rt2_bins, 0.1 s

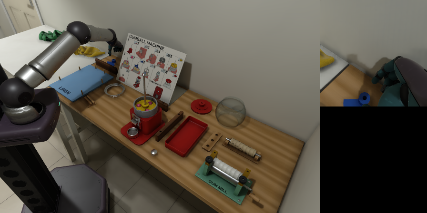R 397 679 83, -30 22 -93, 59 81 0, 26, tips 15 19 124, 15 76 125, 6 44 74, -10 41 66, -21 39 59. Base. Camera 485 -736 823, 13 73 -67, 99 -17 0

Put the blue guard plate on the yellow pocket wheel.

0 128 129 126 128 128 128 186 128 128 128 128 128 128 128 128 128 128 128 128 128 128 128 128 128 128
